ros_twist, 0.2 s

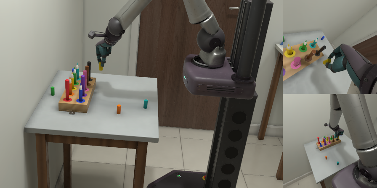R 524 -116 143, 0 0 -100, 50 -87 1, 3, tips 15 35 124, 16 62 125, 7 44 66, -10 39 58, -21 40 53. Base. Camera 344 1515 790, -1 -90 -44, -100 -3 8

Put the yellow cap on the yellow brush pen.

twist: {linear: {x: 0.152, y: 0.105, z: 0.122}, angular: {x: 0.00, y: 0.00, z: 0.00}}
gripper: {position: 0.000}
thumb: {thumb_x: 0.000, thumb_y: 0.000, thumb_z: 0.000}
index: {index_x: 0.000, index_y: 0.000, index_z: 0.000}
middle: {middle_x: 0.000, middle_y: 0.000, middle_z: -0.012}
ring: {ring_x: 0.000, ring_y: 0.004, ring_z: -0.006}
little: {little_x: -0.001, little_y: 0.004, little_z: -0.007}
cmd_vel: {linear: {x: 0.000, y: 0.000}, angular: {z: 0.00}}
